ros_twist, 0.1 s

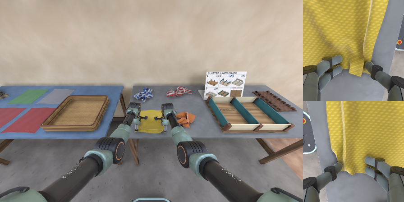R 609 -102 18, 2 2 -100, 100 0 2, 44, tips 0 -31 145, 12 30 146, -12 30 146. L 619 113 18, 2 0 -100, -100 0 -2, 45, tips 0 32 145, 12 -30 147, -12 -30 147. Base. Head 0 42. Camera 135 0 741, 74 0 -67, 0 -100 0

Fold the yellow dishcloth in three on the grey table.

right_twist: {linear: {x: -0.010, y: -0.002, z: -0.001}, angular: {x: 0.00, y: 0.00, z: 0.00}}
right_gripper: {position: 0.057}
right_thumb: {thumb_x: 0.000, thumb_y: -0.097, thumb_z: 0.001}
right_index: {index_x: 0.000, index_y: 0.091, index_z: -0.001}
right_middle: {middle_x: 0.000, middle_y: 0.089, middle_z: 0.001}
left_twist: {linear: {x: -0.019, y: 0.000, z: -0.001}, angular: {x: 0.00, y: 0.00, z: 0.00}}
left_gripper: {position: 0.056}
left_thumb: {thumb_x: 0.000, thumb_y: 0.085, thumb_z: 0.008}
left_index: {index_x: 0.000, index_y: -0.079, index_z: -0.001}
left_middle: {middle_x: 0.000, middle_y: -0.084, middle_z: -0.003}
cmd_vel: {linear: {x: 0.000, y: 0.000}, angular: {z: 0.00}}
head: {pan: 0.00, tilt: 0.00}
